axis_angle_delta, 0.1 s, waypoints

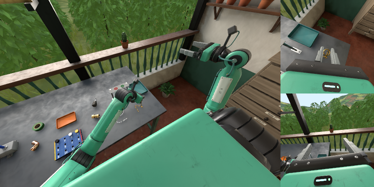R 449 -510 1245, 97 20 -12, 20 -98 4, 110. L 490 -246 938, 27 -67 -70, -94 -34 -4, 24. Camera 122 -39 1471, 56 -30 -77, -47 -88 0

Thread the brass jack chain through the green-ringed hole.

right position: 0.0 0.0 0.0; rotation: -0.78 -0.62 0.02 0.1
left position: 1.3 0.1 4.8; rotation: 0.28 0.95 0.11 2.5; gripper: 2.1
